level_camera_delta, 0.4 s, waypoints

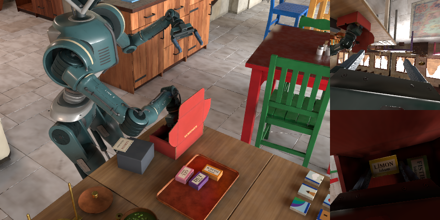R 87 923 1172, 34 91 -25, -60 0 -80, 76. L 127 657 1553, 43 47 -77, 90 -13 42, 110. Base. Camera 942, 0 56 83, 100 0 0

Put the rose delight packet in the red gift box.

R480450490499500501500 L500501500 B500500500
